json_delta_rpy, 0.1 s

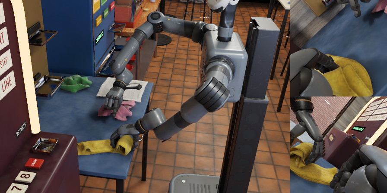R 526 123 840, 12 51 -85, 18 83 53, 0, tips 24 44 81, 23 47 124, 6 44 75, -13 40 67. L 451 270 781, 17 -2 -99, -96 20 -17, 57, tips 17 -4 124, 26 -77 125, 6 -80 124, -16 -83 121. Base. Camera 279 1497 1705, 6 -87 -48, -100 -9 3

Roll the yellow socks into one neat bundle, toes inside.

{"left": {"position": {"x": 1.2, "y": -0.2, "z": 0.0}, "grip": 0.54, "thumb": {"thumb_x": -1.1, "thumb_y": -0.5, "thumb_z": -0.1}, "index": {"index_x": -0.1, "index_y": 1.5, "index_z": 0.0}, "middle": {"middle_x": 0.0, "middle_y": 1.5, "middle_z": 0.0}, "ring": {"ring_x": 0.2, "ring_y": 1.7, "ring_z": 0.0}}}
